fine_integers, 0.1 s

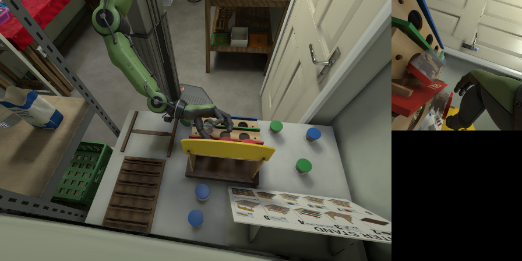R 460 -621 202, 78 -55 -30, 59 81 5, 56, tips 15 11 124, 23 82 126, 6 82 125, -10 40 66. Base. Camera 511 -930 741, -21 48 -85, 95 32 -6
45995,-62091,20198,6176,17902,-3878,5593,1495,1133,12423,2339,8242,12555,627,8209,12534,-993,3986,6570,0,0,0

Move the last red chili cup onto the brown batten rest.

45506,-61660,20187,7103,18850,-3559,5567,1509,1079,12425,2334,8235,12557,623,8227,12536,-993,4007,6531,-1,0,4
